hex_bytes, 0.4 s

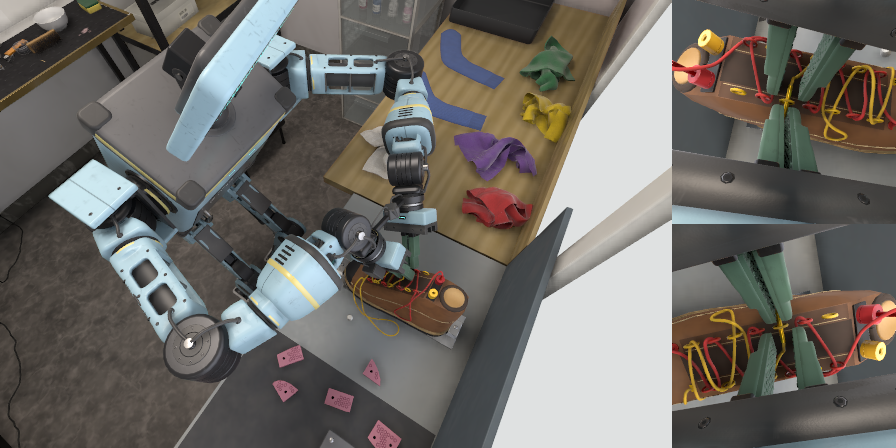R 121 720 279, 60 79 -11, 69 -58 -43, 18. L 142 725 307, 8 65 -76, -69 58 43, 3. Base. Camera 876, -4 87 49, 100 4 0

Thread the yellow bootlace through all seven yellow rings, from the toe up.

80E7FD7D2800800800D647307F378C800800800FFF800800800
